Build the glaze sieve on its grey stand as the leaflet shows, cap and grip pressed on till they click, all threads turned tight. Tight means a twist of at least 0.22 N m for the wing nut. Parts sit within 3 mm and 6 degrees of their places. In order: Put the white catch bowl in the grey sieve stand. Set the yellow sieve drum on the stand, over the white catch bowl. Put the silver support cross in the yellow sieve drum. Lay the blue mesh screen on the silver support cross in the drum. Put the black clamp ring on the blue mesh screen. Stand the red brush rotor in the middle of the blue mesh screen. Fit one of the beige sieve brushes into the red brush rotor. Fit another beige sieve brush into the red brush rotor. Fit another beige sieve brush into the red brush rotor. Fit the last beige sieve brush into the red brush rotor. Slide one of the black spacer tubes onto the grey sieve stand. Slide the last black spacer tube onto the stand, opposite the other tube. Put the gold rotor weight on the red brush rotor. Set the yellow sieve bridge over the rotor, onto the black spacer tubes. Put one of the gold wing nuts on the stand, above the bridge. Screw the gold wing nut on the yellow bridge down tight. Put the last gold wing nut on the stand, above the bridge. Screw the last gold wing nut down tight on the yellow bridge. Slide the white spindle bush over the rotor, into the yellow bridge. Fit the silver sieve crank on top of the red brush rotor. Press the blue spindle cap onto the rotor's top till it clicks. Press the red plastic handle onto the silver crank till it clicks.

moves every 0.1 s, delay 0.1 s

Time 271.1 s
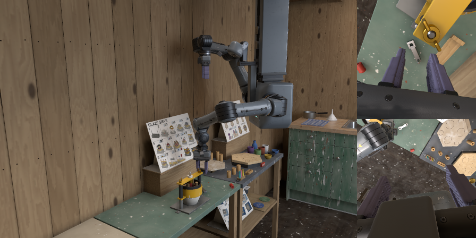C510 R543522704500600500496500600094e590483763 L535661670500600500402500520037e557561609

L504524507500481500500
L505524507500481500500
L504524507500481500500e501526505
L504524506500482500500e501524506
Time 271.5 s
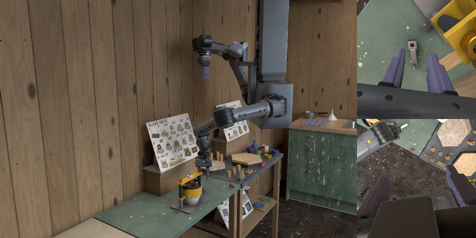C510 R543522704500600500496500600094e590483763 L536671672500600500400500495037e557567611

L503519505500486500500
L502512504500491501500
L501506502500495501500
hold
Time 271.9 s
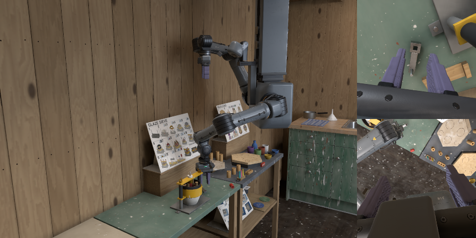C510 R543522704500600500496500600094e590482763 L538680675500600500404500472037e557576613

hold
hold
L500506500
L500513500
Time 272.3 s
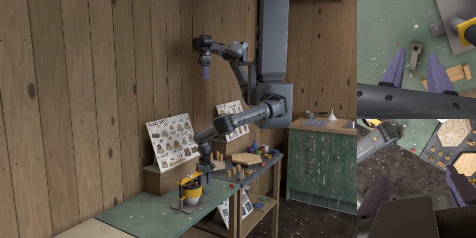C510 R543522704500600500496500600094e590482763 L538681675499600500404499472037e557576614

L501520500
L500523500
L500521500
L500515500501500500500
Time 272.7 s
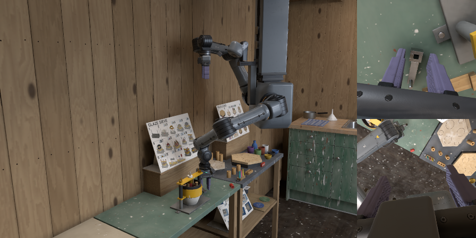C510 R543522704500600500496500600094e590482763 L538690675500600500404500472037e558582616

L500507500
L500502499
hold
L500500500500500500463
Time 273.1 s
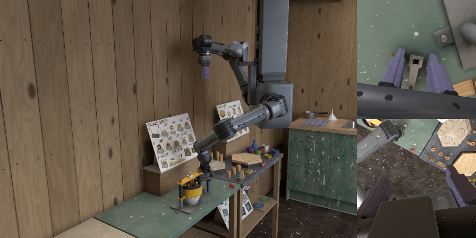C510 R543522704500600500496500600094e590482763 L538692675500600500404500472037e558583616

hold
hold
hold
hold
hold
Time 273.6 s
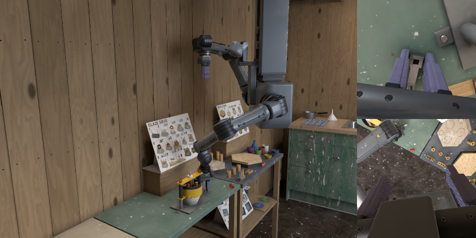C510 R543522704500600500496500600094e590482763 L538692675500600500404500472020e558583616

hold
hold
L500490500
L500478500
L500464500e497478493
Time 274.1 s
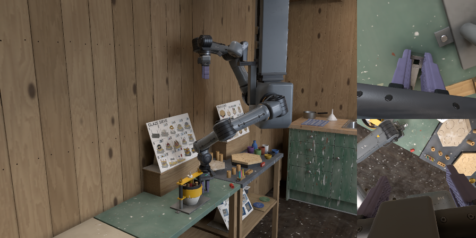C510 R543522704500600500496500600094e590482763 L538689675500600500404500472020e558580614

L500453500e497471491
L499447498e498470492
L498447497500501499500e499467492
L497448494500503499500e499457493
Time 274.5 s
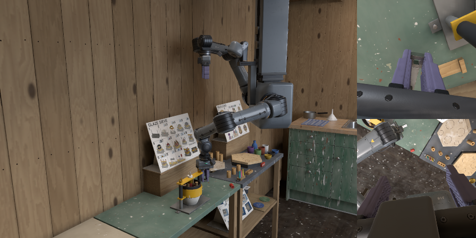C510 R543522704500600500496500600094e590483763 L538668675499600500404500472020e557567610

L494449490499505500500e502452493
L493454489499506500500e505456492
L493462488500507499500e507460495
L490476483500509499500e509468492
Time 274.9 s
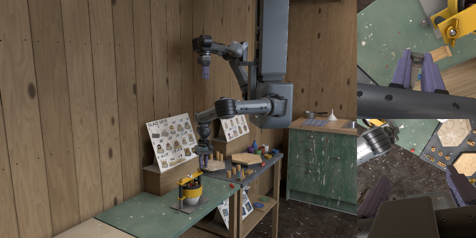C510 R543522704500600500496500600094e590482763 L535647671499600500402499480020e559547607

L486488477500512500500e510482489
L482493471500515500500
L480494467500518500500
L479495465500518500500
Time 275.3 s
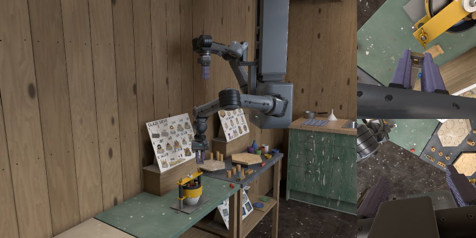C510 R543522704500600500496500600094e590483763 L528641660500600500400500500020e564542601

L479495465500518500500
L479495467499518501500
L481496470499517501500
L486500477500513500500
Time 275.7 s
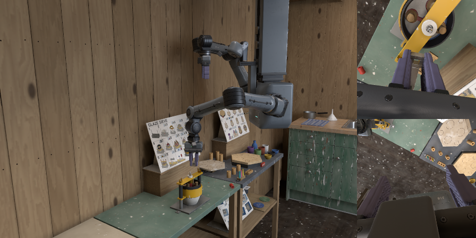C510 R543522704500600500496500600094e590483763 L520639646500600500403500524020e566541598

L491505484500508500500
L495505492500504500500
hold
hold
